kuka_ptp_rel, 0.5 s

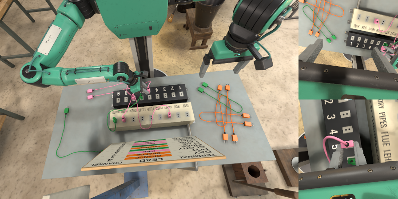R joints 72 34 -94 124 68 -58 1, 420 12 135, 2 49 -87, 100 -1 2, 24. L joints 119 52 -102 105 110 -97 52, 545 278 416, 0 0 -100, 0 -100 0, 110. Torso joints 690. Camera 818 36 818, -44 -2 -90, 9 99 -7

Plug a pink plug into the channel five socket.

R: PTP_REL {A1 -2.41, A2 -0.16, A3 -1.15, A4 -1.36, A5 -2.80, A6 1.82, A7 -0.42}
R: GRIP(0.0)
